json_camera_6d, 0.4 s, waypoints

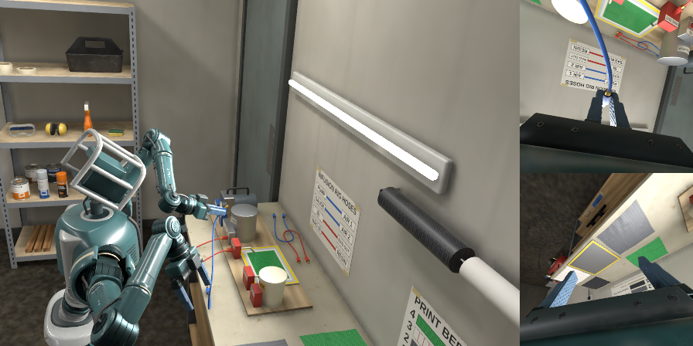R -174 339 1256, 38 90 22, 31 -34 89, 110. L -144 140 1641, 79 20 58, -49 -37 79, 14. Base. Camera 1137, 7 -92 -39
{"right": {"position": [-0.174, 0.339, 1.256], "rotation": [-0.871, 0.274, 0.408, 0.308, -0.344, 0.887], "gripper": 0.110}, "left": {"position": [-0.144, 0.140, 1.641], "rotation": [-0.373, 0.908, 0.193, -0.491, -0.369, 0.789], "gripper": 0.014}, "base": [0.000, 0.000, 0.000]}

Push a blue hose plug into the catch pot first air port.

{"right": {"position": [-0.174, 0.339, 1.256], "rotation": [-0.870, 0.275, 0.408, 0.308, -0.344, 0.887], "gripper": 0.110}, "left": {"position": [-0.142, 0.086, 1.615], "rotation": [-0.268, 0.907, 0.324, -0.237, -0.388, 0.891], "gripper": 0.000}, "base": [0.000, 0.000, 0.000]}
